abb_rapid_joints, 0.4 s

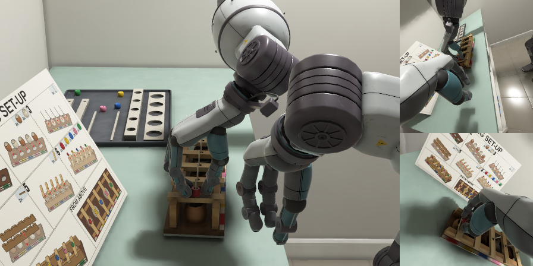R joints 83 15 -95 94 37 -90 102, 685 109 86, 0 -1 -100, 95 -31 0, 14, tips 21 41 153, 34 76 154, 9 74 155. L joints 48 54 -32 92 94 -82 -61, 638 349 141, 0 0 -100, -15 99 0, 20, tips 21 -38 153, 30 -78 155, 6 -78 154. Torso joints 554. Base. Camera 923 974 559, -25 -89 -38, -96 26 2
T_ROB_R: MoveAbsJ [83.5,14.5,-94.8,93.9,36.6,-90.2,101.7], vmax, fine, tool0;
T_ROB_R: g_MoveTo 14.0;
T_ROB_R: Set_thumb [20.8,40.8,153.3];
T_ROB_R: Set_index [34.0,76.1,154.3];
T_ROB_R: Set_middle [8.7,74.3,154.6];
T_ROB_L: MoveAbsJ [47.7,54.0,-32.4,91.6,94.5,-82.1,-60.6], vmax, fine, tool0;
T_ROB_L: g_MoveTo 19.7;
T_ROB_L: Set_thumb [21.2,-37.9,153.0];
T_ROB_L: Set_index [29.8,-77.7,154.6];
T_ROB_L: Set_middle [5.9,-78.4,154.1];
Set_torso [553.9];
Set_base [0.0,0.0,0.0];

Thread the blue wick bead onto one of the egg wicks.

T_ROB_R: MoveAbsJ [84.1,14.7,-94.0,94.7,37.2,-91.2,101.3], vmax, fine, tool0;
T_ROB_R: g_MoveTo 23.5;
T_ROB_R: Set_thumb [20.9,36.3,153.3];
T_ROB_R: Set_index [34.0,80.3,154.3];
T_ROB_R: Set_middle [8.8,79.2,154.6];
T_ROB_L: g_MoveTo 20.2;
T_ROB_L: Set_thumb [21.0,-37.9,153.0];
T_ROB_L: Set_index [29.8,-77.9,154.7];
T_ROB_L: Set_middle [6.0,-78.5,154.1];
